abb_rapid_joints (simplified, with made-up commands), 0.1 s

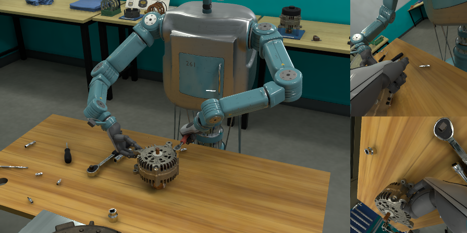R joints 52 34 -51 74 -79 61 -69, 563 -92 130, 13 99 1, 0 1 -100, 7, tips 19 38 123, 22 67 126, 4 53 121. L joints 83 33 -95 91 106 -57 -46, 434 75 99, -14 8 -99, 12 99 7, 0, tips 54 -100 78, 24 -43 57, 5 -40 54. Torso joints 288. Base. Camera 1671 512 958, -81 -33 -48, -38 93 -1
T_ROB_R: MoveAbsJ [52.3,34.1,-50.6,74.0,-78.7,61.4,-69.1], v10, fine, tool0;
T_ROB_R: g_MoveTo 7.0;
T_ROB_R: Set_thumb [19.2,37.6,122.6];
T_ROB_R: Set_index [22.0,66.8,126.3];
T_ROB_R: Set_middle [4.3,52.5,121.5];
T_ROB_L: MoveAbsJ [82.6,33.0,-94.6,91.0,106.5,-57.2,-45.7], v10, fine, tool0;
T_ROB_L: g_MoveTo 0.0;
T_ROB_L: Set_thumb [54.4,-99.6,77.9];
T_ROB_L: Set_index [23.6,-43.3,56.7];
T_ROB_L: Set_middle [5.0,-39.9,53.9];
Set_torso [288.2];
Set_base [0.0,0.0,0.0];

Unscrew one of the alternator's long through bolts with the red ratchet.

T_ROB_R: MoveAbsJ [52.1,33.8,-50.6,73.3,-78.6,61.6,-69.6], v50, fine, tool0;
T_ROB_R: g_MoveTo 0.4;
T_ROB_R: Set_thumb [23.8,67.3,106.8];
T_ROB_R: Set_index [20.4,47.4,120.1];
T_ROB_R: Set_middle [4.3,52.7,121.6];
T_ROB_L: MoveAbsJ [82.8,27.8,-92.4,73.5,115.0,-79.2,-80.2], v800, fine, tool0;
T_ROB_L: Set_thumb [54.3,-99.6,78.0];
T_ROB_L: Set_index [23.5,-47.8,54.9];
T_ROB_L: Set_middle [4.7,-45.7,52.3];
